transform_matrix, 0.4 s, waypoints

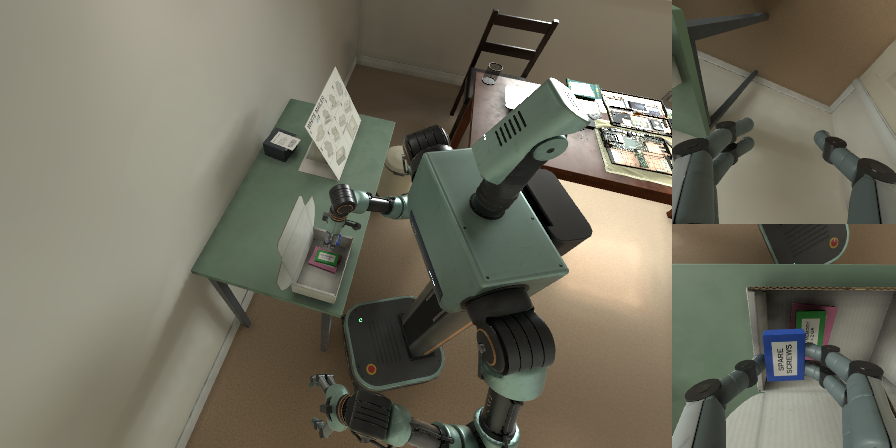R 297 -257 912, 9 -5 -99, 39 92 -1, 37, tips 0 -26 145, 12 28 146, -12 28 146. L 427 251 993, 42 -21 -88, 15 97 -16, 66, tips 0 42 146, 12 -41 147, -12 -41 146. Base. Camera 431 304 1906, -13 -52 -84, -98 18 5
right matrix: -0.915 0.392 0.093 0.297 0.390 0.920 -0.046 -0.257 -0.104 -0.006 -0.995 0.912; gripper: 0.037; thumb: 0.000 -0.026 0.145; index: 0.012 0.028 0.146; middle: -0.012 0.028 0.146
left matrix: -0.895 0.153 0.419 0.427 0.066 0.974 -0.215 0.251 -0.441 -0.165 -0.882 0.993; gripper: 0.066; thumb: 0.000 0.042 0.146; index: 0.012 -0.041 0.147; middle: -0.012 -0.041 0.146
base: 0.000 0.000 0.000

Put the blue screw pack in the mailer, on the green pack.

right matrix: -0.896 0.436 0.083 0.322 0.438 0.899 0.002 -0.221 -0.074 0.038 -0.997 0.865; gripper: 0.022; thumb: 0.000 -0.016 0.142; index: 0.012 0.020 0.145; middle: -0.012 0.019 0.145
left matrix: -0.895 0.153 0.418 0.427 0.066 0.974 -0.215 0.252 -0.440 -0.165 -0.883 0.993; index: 0.012 -0.042 0.147
